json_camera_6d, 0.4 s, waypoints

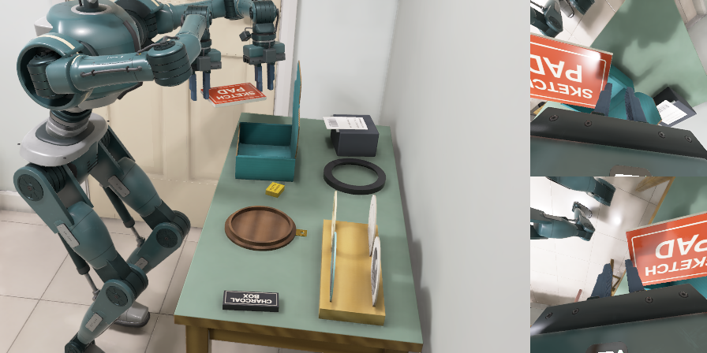R -179 -223 1695, -2 92 40, 89 -16 42, 24. L 0 -259 1774, 2 92 40, 89 -20 40, 24. Base. Camera 858, 5 -86 -51
{"right": {"position": [-0.179, -0.223, 1.695], "rotation": [-0.447, -0.365, 0.817, 0.895, -0.165, 0.415], "gripper": 0.024}, "left": {"position": [0.000, -0.259, 1.774], "rotation": [-0.451, -0.349, 0.821, 0.892, -0.202, 0.405], "gripper": 0.024}, "base": [0.000, 0.000, 0.000]}

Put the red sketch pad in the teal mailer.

{"right": {"position": [-0.175, -0.225, 1.696], "rotation": [-0.442, -0.366, 0.819, 0.897, -0.180, 0.404], "gripper": 0.026}, "left": {"position": [-0.005, -0.258, 1.772], "rotation": [-0.446, -0.351, 0.824, 0.895, -0.184, 0.406], "gripper": 0.025}, "base": [0.016, -0.055, 0.029]}
